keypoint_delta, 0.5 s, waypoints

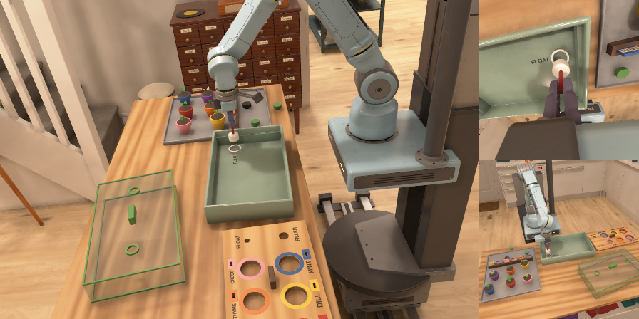R -98 645 1129, 0 100 0, -2 0 100, 6. Base. Camera 760, -6 57 82, 99 11 0

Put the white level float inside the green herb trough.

R500522496500499505500499496 B500500500
